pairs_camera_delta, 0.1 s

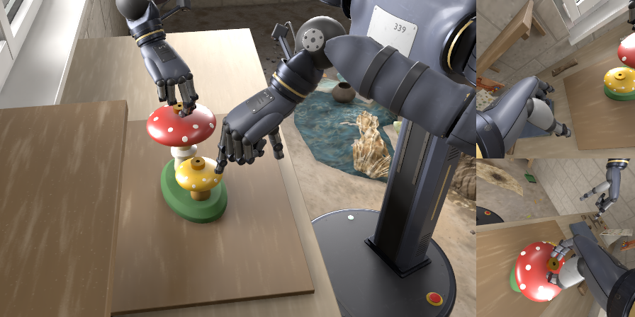R -123 -112 1038, 0 78 63, 63 48 -60, 34, tips 14 22 124, 24 71 125, 6 71 125, -10 41 65, -21 40 59. L 16 2 809, 1 77 64, 94 -22 25, 62, tips 15 7 124, 15 -97 126, 6 -43 74, -10 -40 66, -22 -39 60. Base. Camera 793, -1 -77 -64

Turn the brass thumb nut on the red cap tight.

R: position x=+1 y=+1 z=+0 rotation rx=+0.0 ry=-21.4 rz=-17.3 grip=+1 thumb thumb_x=+0 thumb_y=+0 thumb_z=+0 index index_x=+0 index_y=+0 index_z=+0 middle middle_x=+0 middle_y=-1 middle_z=+0 ring ring_x=+0 ring_y=-1 ring_z=+0 little little_x=+0 little_y=+0 little_z=+0 | L: position x=+0 y=+0 z=+0 grip=+1 thumb thumb_x=+0 thumb_y=+0 thumb_z=+0 index index_x=-1 index_y=-3 index_z=-1 middle middle_x=-1 middle_y=+0 middle_z=+0 ring ring_x=+0 ring_y=+0 ring_z=+0 little little_x=+0 little_y=+0 little_z=-1 | base forward=+0 left=+0 turn_left=+0.0
